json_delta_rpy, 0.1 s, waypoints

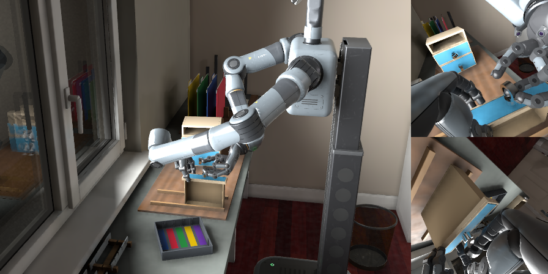R 403 249 170, 97 20 -13, -24 82 -52, 23, tips 15 21 124, 24 53 126, 6 68 124, -14 43 56. L 467 248 131, -34 0 -94, 1 100 -1, 35, tips 17 -21 123, 26 -72 124, 6 -72 124, -14 -43 57. Base. Camera 99 1905 967, 17 -91 -37, -98 -18 1

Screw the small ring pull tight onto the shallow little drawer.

{"right": {"position": {"x": -13.3, "y": -5.7, "z": -1.1}, "grip": 0.27, "thumb": {"thumb_x": 0.1, "thumb_y": -0.3, "thumb_z": 0.2}, "index": {"index_x": 0.0, "index_y": 3.0, "index_z": 1.0}, "middle": {"middle_x": 0.0, "middle_y": 2.0, "middle_z": 0.5}, "ring": {"ring_x": 0.1, "ring_y": 0.1, "ring_z": 0.0}}, "left": {"position": {"x": -0.4, "y": -1.2, "z": 0.9}, "rotation": {"roll": 0.7, "pitch": 0.5, "yaw": -0.3}, "grip": 0.22, "thumb": {"thumb_x": 6.0, "thumb_y": -37.1, "thumb_z": -14.0}, "index": {"index_x": -1.9, "index_y": 19.0, "index_z": -5.1}, "middle": {"middle_x": 0.0, "middle_y": 18.3, "middle_z": -7.4}, "ring": {"ring_x": 0.1, "ring_y": 0.4, "ring_z": 0.0}}, "base": {"forward": -0.1, "left": 0.0, "turn_left": 0.0}}
